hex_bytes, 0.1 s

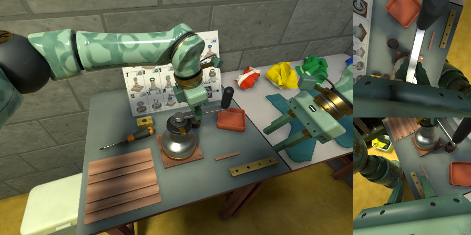R 247 342 260, -58 81 -4, -6 1 100, 44. L 60 353 364, 23 97 7, 28 0 -96, 21. Base. Head 6 46. Camera 1296, 0 72 70, 100 0 0

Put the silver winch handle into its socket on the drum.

80080080080080080099B8027FC8027FF7F3803AB2800800800800800
